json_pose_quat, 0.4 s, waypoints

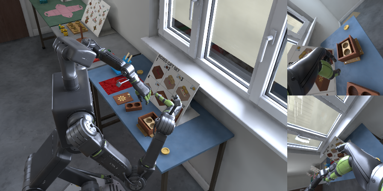R 443 -73 410, -15 99 3, 88 15 -44, 96, tips 15 -12 123, 21 106 124, 4 106 125, -13 107 122, -28 104 102. L 406 248 118, 17 5 -99, -56 83 -6, 15, tips 15 -26 124, 15 -69 125, 6 -43 74, -10 -40 66, -21 -40 60. Base. Camera 106 -1071 1268, 17 76 -63, 97 -22 0
{"right": {"position": [0.443, -0.073, 0.410], "rotation": [0.637, -0.560, -0.413, -0.332], "gripper": 0.096, "thumb": [0.015, -0.012, 0.123], "index": [0.021, 0.106, 0.124], "middle": [0.004, 0.106, 0.125], "ring": [-0.013, 0.107, 0.122], "little": [-0.028, 0.104, 0.102]}, "left": {"position": [0.406, 0.248, 0.118], "rotation": [0.086, -0.295, 0.951, -0.003], "gripper": 0.015, "thumb": [0.015, -0.026, 0.124], "index": [0.015, -0.069, 0.125], "middle": [0.006, -0.043, 0.074], "ring": [-0.010, -0.040, 0.066], "little": [-0.021, -0.040, 0.060]}, "base": [0.000, 0.000, 0.000]}

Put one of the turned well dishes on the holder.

{"right": {"position": [0.444, -0.073, 0.410]}, "left": {"position": [0.405, 0.402, 0.130], "rotation": [0.098, -0.440, 0.892, 0.029], "index": [0.015, -0.068, 0.125], "little": [-0.022, -0.039, 0.059]}}
